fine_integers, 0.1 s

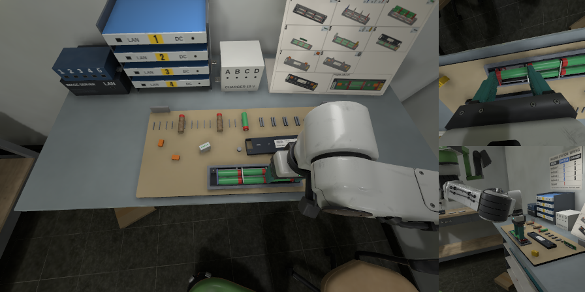R 654 89 52, 1 -3 -100, -35 94 -3, 64. Base. Head 18 65. Camera 500 214 472, 40 13 -91, 31 -95 0
65425,8950,5235,-5539,30830,-464,6446,0,0,0,3168,11341

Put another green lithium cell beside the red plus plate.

65416,8873,4804,-5565,30874,24,6146,1,3,4,3164,11340
